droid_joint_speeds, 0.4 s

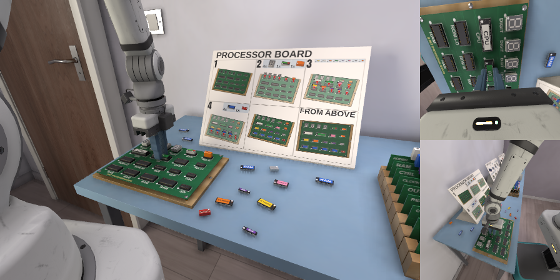R joints -4 33 125 0 22 -71, 479 29 35, 0 0 -100, 97 -26 0, 14. Torso joints 484. Base. Camera -12 -221 324, 88 20 -44, 19 -98 -6

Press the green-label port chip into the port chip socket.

[0.00, -0.05, 0.01, 0.00, 0.04, 0.00, 0.77, 0.002, 0.000, 0.000, 0.000]
